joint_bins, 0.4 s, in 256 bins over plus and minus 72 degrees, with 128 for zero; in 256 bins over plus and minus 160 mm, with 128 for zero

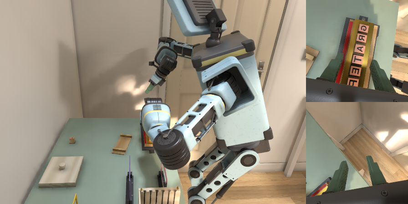R joints 120 27 -97 134 -116 100 121, 411 -105 169, 51 -13 -85, -26 -97 0, 38. L joints 76 57 -74 135 -115 62 -1, 356 126 55, 13 -49 -86, -97 -26 0, 55. Torso joints 437. Base. Camera 199 1078 651, 14 -90 -42, -98 -17 4

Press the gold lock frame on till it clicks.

128 128 128 128 128 128 128 88 127 128 127 127 126 127 127 128 128 128 128 128
